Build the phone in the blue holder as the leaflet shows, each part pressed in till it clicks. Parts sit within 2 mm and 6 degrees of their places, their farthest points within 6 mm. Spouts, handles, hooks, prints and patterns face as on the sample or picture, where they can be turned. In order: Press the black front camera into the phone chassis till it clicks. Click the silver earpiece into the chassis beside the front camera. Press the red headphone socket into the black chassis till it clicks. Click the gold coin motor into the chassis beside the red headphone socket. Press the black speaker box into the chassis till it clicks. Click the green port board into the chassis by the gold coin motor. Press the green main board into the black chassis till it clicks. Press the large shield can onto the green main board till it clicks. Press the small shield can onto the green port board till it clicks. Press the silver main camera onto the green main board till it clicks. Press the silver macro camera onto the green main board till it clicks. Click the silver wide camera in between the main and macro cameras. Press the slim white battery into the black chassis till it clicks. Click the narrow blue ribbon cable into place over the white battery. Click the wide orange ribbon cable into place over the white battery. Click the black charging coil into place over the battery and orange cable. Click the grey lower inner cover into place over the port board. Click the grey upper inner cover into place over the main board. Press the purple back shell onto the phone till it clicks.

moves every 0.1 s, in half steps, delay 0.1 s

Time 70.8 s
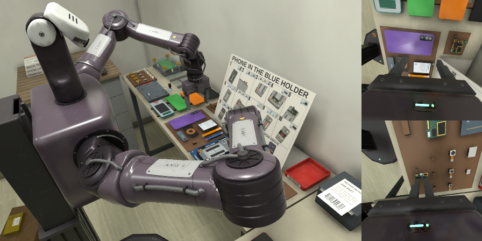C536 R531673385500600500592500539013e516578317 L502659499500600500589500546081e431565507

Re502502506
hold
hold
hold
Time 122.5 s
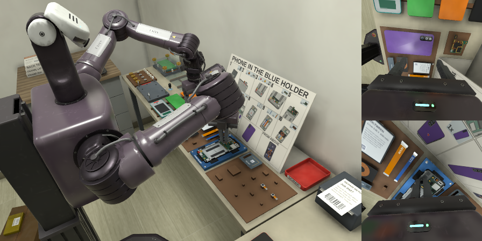C536 R524675454500600500595500470007e513580384 L501659500500600500589500546081e431565507

hold
hold
R498500498
hold
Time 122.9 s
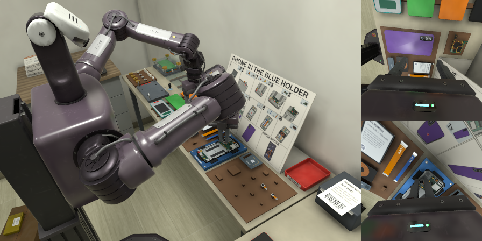C536 R525675454500600500595500470013e514580384 L501659499500600500589500546081e431565507

R498496498
R496492498
R490492501
R484496501
R486500501
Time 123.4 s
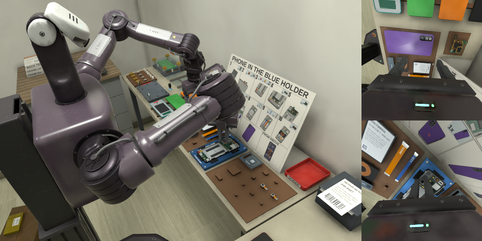C536 R523674455500600500595500470013e513580384 L501659500500600500589501546081e431565507

R494504498
R500510498
R500514496
R500522496
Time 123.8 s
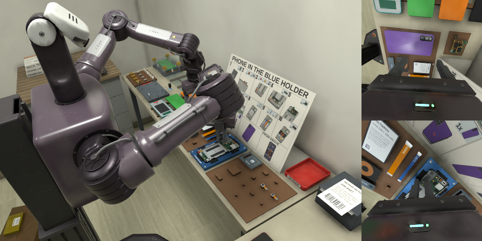C536 R522675455500600500595500470013e513580385 L501659499500600500589500546081e431565507

R500528496
R500528496498498500500
R500528496
hold
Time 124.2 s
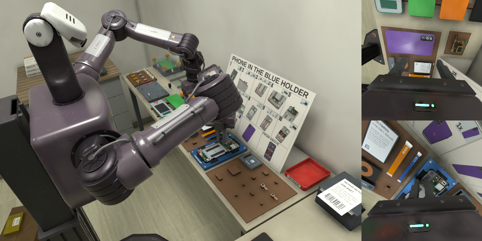C536 R522675455501600501595499470013e513580385 L501659499500600500589500545081e431565507

hold
R500532496
R500534496
R500536496
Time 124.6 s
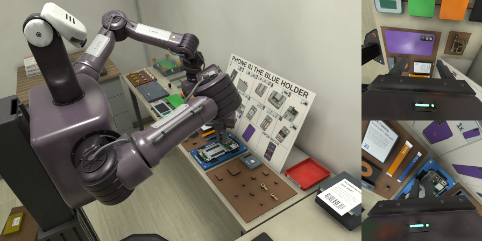C536 R522675455502600500595498470013e513581386 L501659499500600500589500546081e431565507

R500540496
hold
hold
R500518496
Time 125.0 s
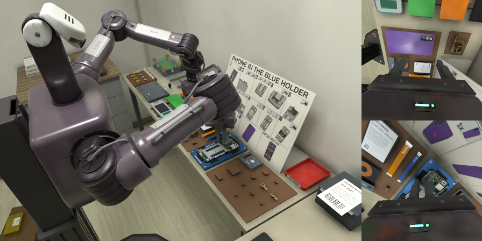C536 R522675455502600500595499470013e513581386 L501659499500600500589500546081e431565507

R500500496
R500492496
R500486494502500500497
R505484476
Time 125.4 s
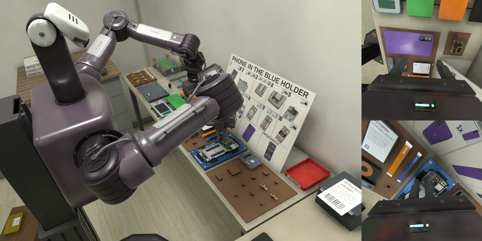C536 R523675455500600499596500471013e513580385 L502660500499600500589501546081e431565507

R513486455e514484467
R528488434
R537490418
R541492411
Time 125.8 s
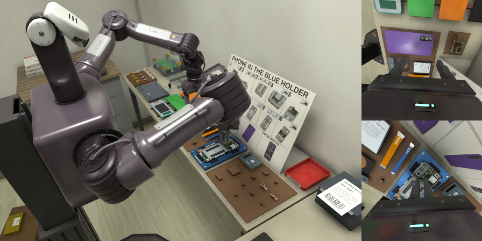C536 R526672447500600500596500471010e517577376 L501659499500600500589500546081e430565507

R541492409
R539492410e512488427
R537496410e506488434
R537498412
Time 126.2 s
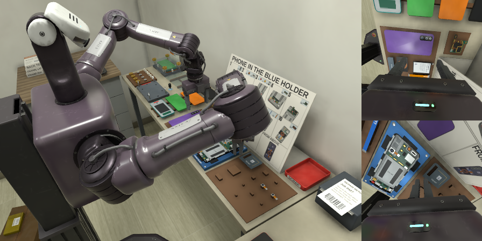C536 R535670427500600500596500470010e521574358 L502659499500600500589501546081e430565507

R539500412500502500500
R541502411
R539502412
R539504412e493500444
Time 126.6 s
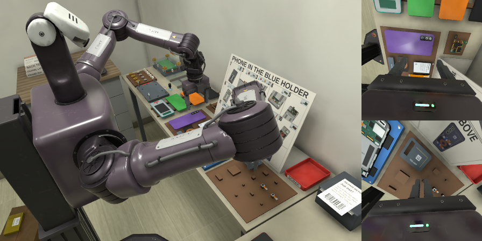C536 R544670408500600501595500470010e521574341 L501659499500600500589500546081e431565507

R537506416
R528506430
R519504449
R512502471
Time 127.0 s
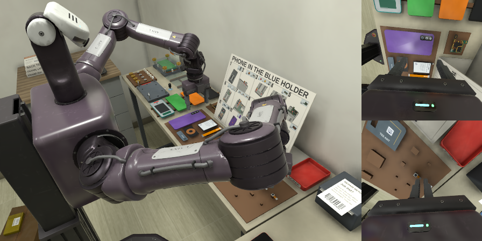C536 R552672389500600501595500470010e519575326 L502659499500600500589500546081e431565507

R505500488
R500500496
hold
hold
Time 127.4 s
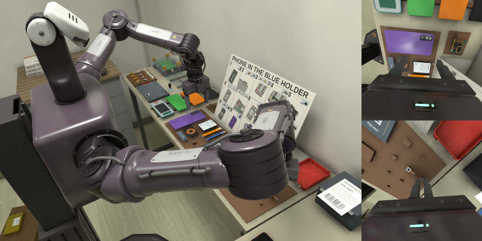C536 R554672386500600501595500470010e519575325 L502659499500600500589500546081e431565507

hold
hold
hold
R496498502
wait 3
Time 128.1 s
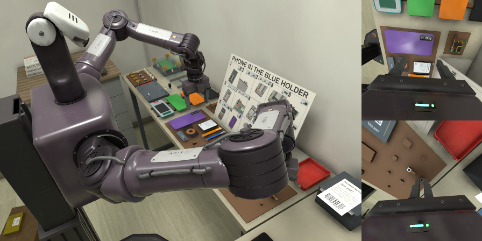C536 R554672386500600501595500470010e519575326 L502659499500600500589500546081e431565507

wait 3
R498508498
R498516498
R498516498498500500500
R498512498
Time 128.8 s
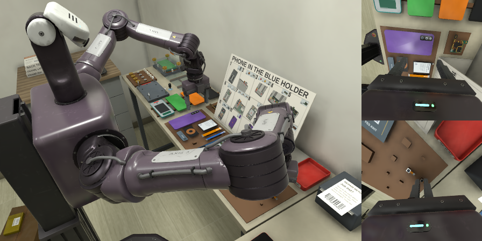C536 R554675386500600500595500470010e519577326 L502659499500600500589500546081e431565507

R498506498e506518504
R498504498
hold
hold
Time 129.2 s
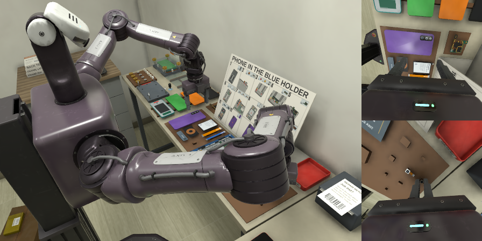C536 R554676386500600500595500470010e520579326 L502659499500600500589500546081e431565507

R498500500500500500497
hold
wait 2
R498500500500500500497
hold
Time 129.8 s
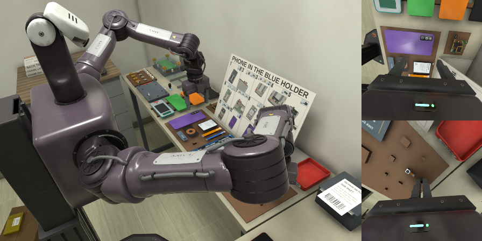C536 R554676386500600500595500470005e520579326 L502659499500600500589500546081e431565507

hold
R498488498500500498507
R498478502
R491478519
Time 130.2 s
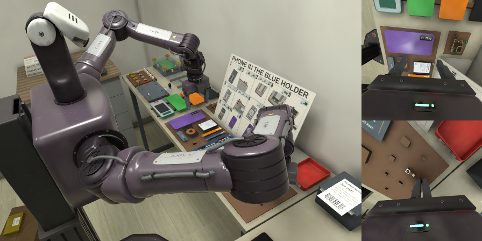C536 R554676386500600499595500470005e520579326 L502659499499600500589501546081e431565507

R484486541
R476490566
R471490584
R469490590
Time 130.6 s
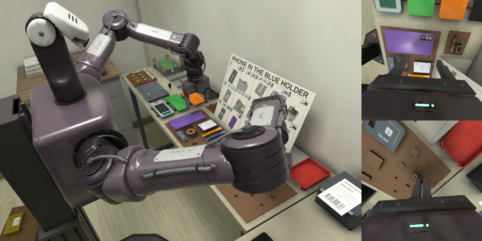C536 R551672395501600500595499470005e521577332 L502659499500600500589500546081e431565507

R467492590502500500500e507496580
R467492590e501494584
R469494588
R467498588
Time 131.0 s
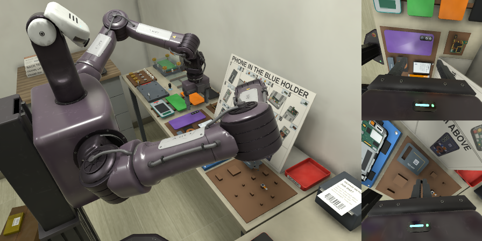C536 R544670417501600500595499470005e522576352 L502659499500600500589500546081e431565507

R469500588
R469502590
R469502588
R469504588e471512592
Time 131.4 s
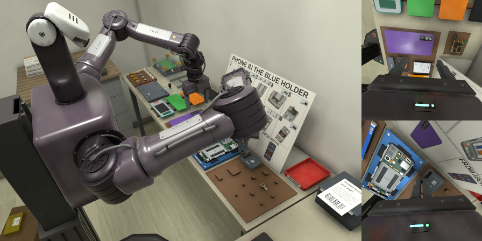C536 R538671435500600500595499470005e521578366 L502659499500600500589500546081e431565507

R471506584e465514590
R474506568e468518574
R481506547e473516556
R490502527
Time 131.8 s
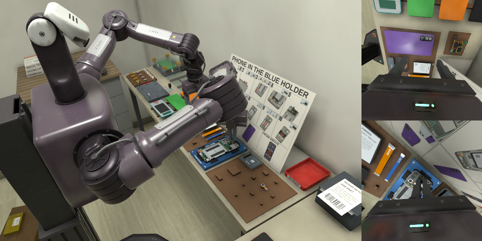C536 R531672455500600499595499470005e513581386 L501659500500600500589500546081e431565507

R497500510
R498500502
hold
hold
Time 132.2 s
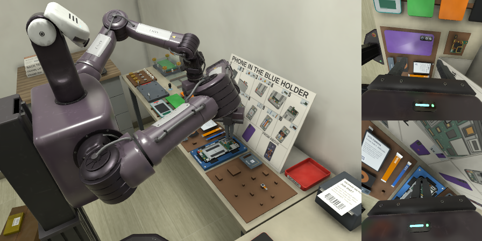C536 R531673458501600500595500470005e512582388 L501659499500600500589500546081e431565507

hold
hold
hold
R500498492
hold
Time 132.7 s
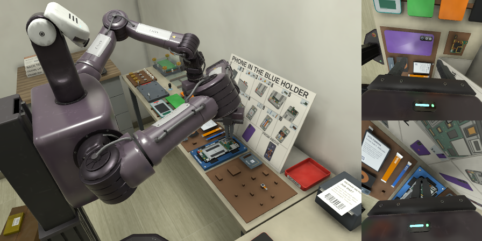C536 R531673458501600500595499470005e512582388 L501659500500600500589500546081e431565507

hold
hold
hold
R500498496
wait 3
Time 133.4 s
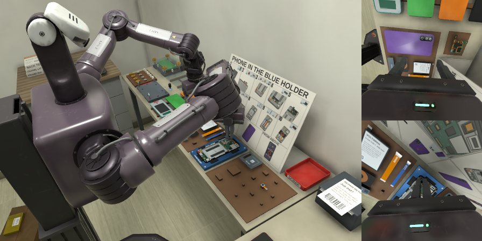C536 R531673457501600500595499470005e512582387 L501659499500600500589500546081e431565507

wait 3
R498504498
R496508498
R496508498
R498506496
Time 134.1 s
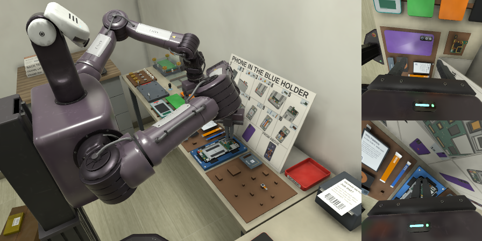C536 R530674458501600500595499470005e512583388 L501659500500600500589500546081e431565507

R500504496
R500502496500500502510
R498500496500500502505
R498500496
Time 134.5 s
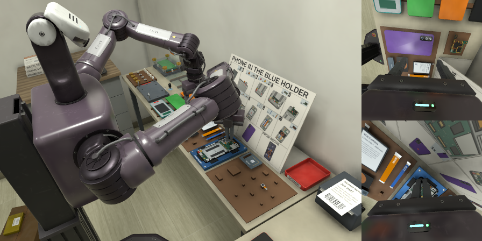C536 R530675458500600500595500470005e512583388 L501659499500600500589500546081e431565507

hold
hold
hold
hold
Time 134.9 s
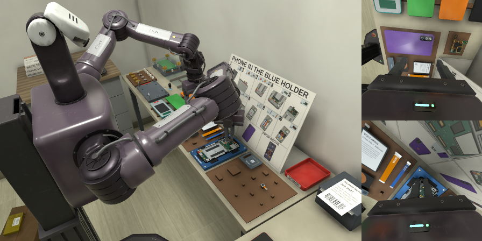C536 R530675457500600500595500470010e512583388 L501659499500600500589500546081e431565507

R500496498
R498492498
R490492499
R484496501
R488500501
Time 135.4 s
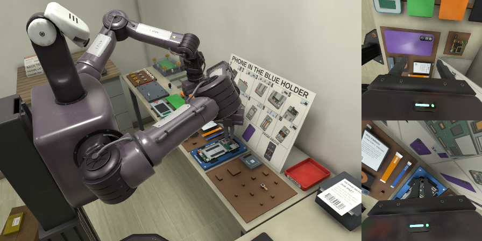C536 R530674458500600500595500470010e512583388 L501659500500600500589501546081e431565507

R496504498
R500510496
R500514496
R498520496
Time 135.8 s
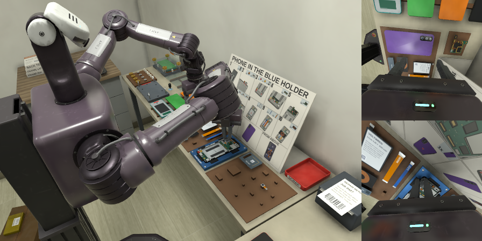C536 R528675458500600500595500470010e512584388 L501659499500600500589500546081e431565507

R498526496
R498528496
hold
hold
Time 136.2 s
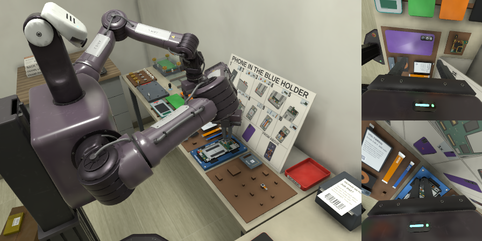C536 R528675458500600501595500469010e512584389 L501659499500600500589500545081e431565507

R498528496498498500500
R498526496
R498514496
R498500496
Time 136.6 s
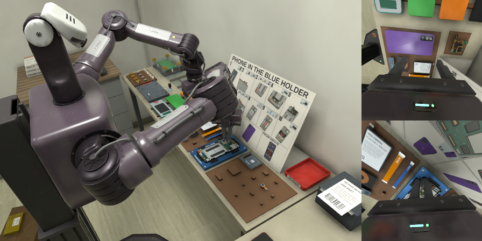C536 R528675458501600500595499470010e512584389 L501659499500600500589500545081e431565507

R498492496
R500486494
R503484476
R509486455
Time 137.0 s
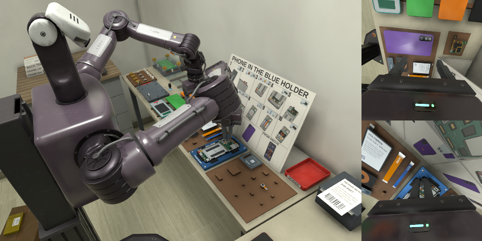C536 R529674458500600499595500470010e512583388 L502660500499600500589501546081e431565507

R520488431e527484444
R527488414e530480426
R528490406e529486418
R528492404e523490418
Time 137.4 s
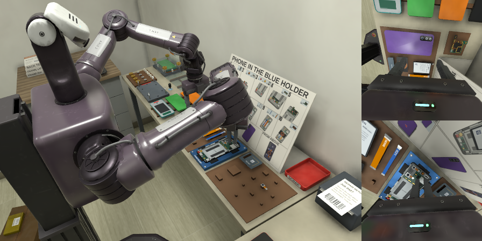C536 R533671445500600500595500470010e518579375 L501659499500600500589500546081e431565507

R528494406e517492421
R529496408e512494425
R529498408500502500500
R528502406
